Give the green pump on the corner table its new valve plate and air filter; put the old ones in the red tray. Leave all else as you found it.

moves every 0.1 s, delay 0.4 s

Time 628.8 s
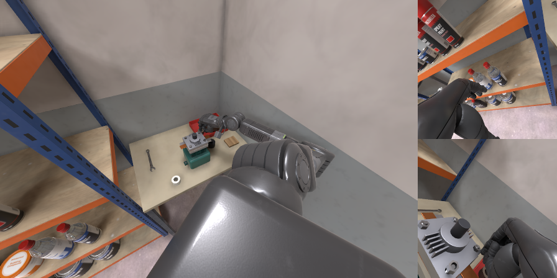C547 R488629387464591523424458549000t521544580i517548624m506544574r490540566l478539560e582593315 L400641230500600500580500441096t515512623i521394624m504394625r487393622l472396602e469630170 E442547

R481500488
R479500498
R485499507
R492499511
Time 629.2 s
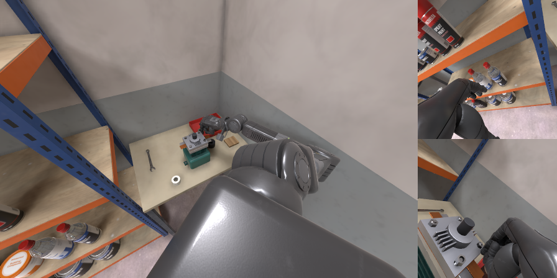C547 R489629381464591523424458549000t521544580i517548624m506544574r490540566l478539560e584595309 L400641230500600500580500441096t515512623i521394624m504394625r487393622l472396602e469630170 E442547

R498499513
R500499513i499503501
R505499511
R509501508i499502501
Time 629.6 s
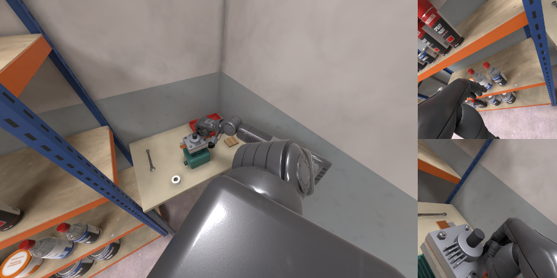C547 R483629381465591523424458549000t521544580i517548624m506544574r490540566l478539560e580597312 L400641230500600500580500441096t515512623i521394624m504394625r487393622l472396602e469630170 E442547

R511500503i500501500
R512500497i500499500
R512499492i501494498
R510499488i501494498
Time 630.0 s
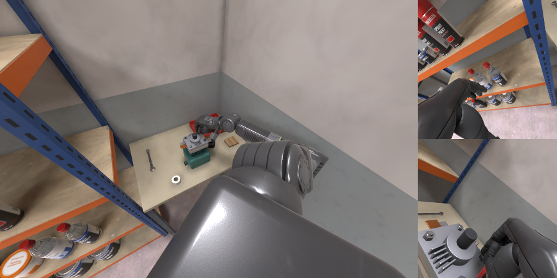C547 R484629385464591523424458549000t521544580i517552626m506544574r490540566l478539560e581595315 L400641230500600500580500441096t515512623i521394624m504394625r487393622l472396602e469630170 E442547

R500499484i501494498
R489499482i500499500
R481500489i500501501
R480499499
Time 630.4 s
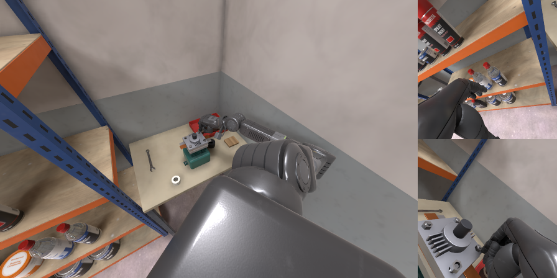C547 R489629384464591523424458549000t521544580i517549625m506544574r490540566l478539560e584593311 L400641230500600500580500441096t515512623i521394624m504394625r487393622l472396602e469630170 E442547

R485499507
R492499511
R498499513
R500499513
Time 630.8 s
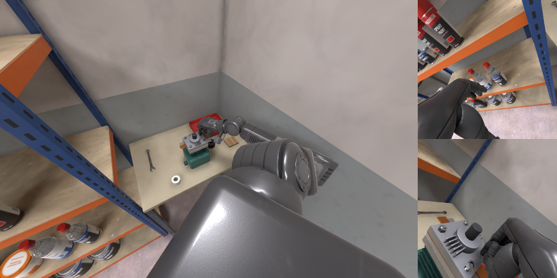C547 R486629379464591523424458549000t521544580i517547624m506544574r490540566l478539560e581597310 L400641231500600500580500441096t515512623i521394624m504394625r487393622l472396602e469630170 E442547

R505499511
R509501509i499500500
R512501503i499499500
R512500498
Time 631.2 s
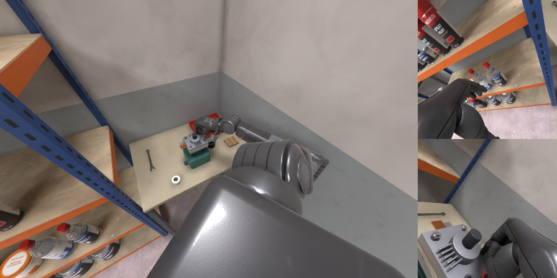C547 R483629383464591523424458549000t521544580i518548624m506544574r490540566l478539560e580596314 L400641230500600500580500441096t515512623i521394624m504394625r487393622l472396602e469630170 E442547

R507499499i501495499e507492499
R502499502i501495498
R498499504
Ri500501500
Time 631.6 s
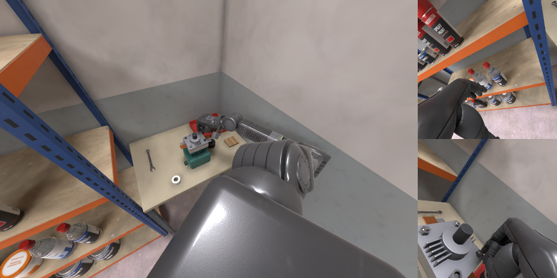C547 R487629386465591523424458549000t521544580i517552626m506544574r490540566l478539560e582594314 L400641230500600500580500441096t515512623i521394624m504394625r487393622l472396602e469630170 E442547

hold
R499499500
hold
Re496509495
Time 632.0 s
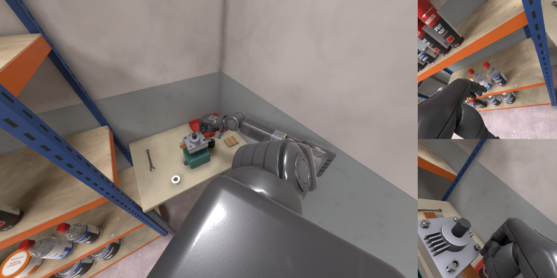C547 R488629387464591523424458549000t521544580i518546624m506544574r490540566l478539560e583592315 L400640230500600500580500441096t515512623i521394624m504394625r487393622l472396602e469630170 E442547

Re488525487
Re479539480
Re472543478
Re467542479
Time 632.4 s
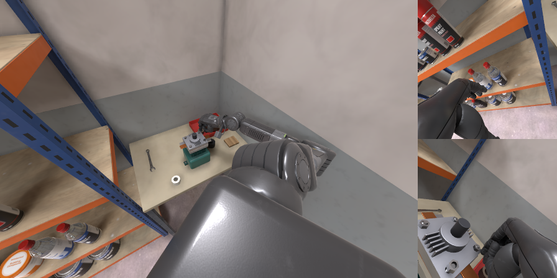C547 R488629387465591523424458549000t521544580i517548624m506544574r490540566l478539560e583593315 L400640230500600500580500441096t515512623i521394624m504394625r487393622l472396602e469630170 E442547

Re463539481
Re459537482
Re455534484
Re452529487
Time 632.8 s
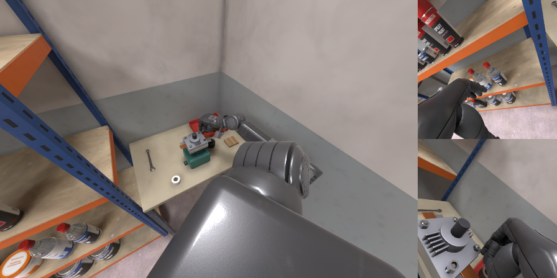C547 R488629387464591523424458549000t521544580i517548624m506544574r490540566l478539560e573608307 L400641230500600500580500441096t515512623i521394624m504394625r487393622l472396602e469630170 E442547

Re458522490
hold
hold
R499499500
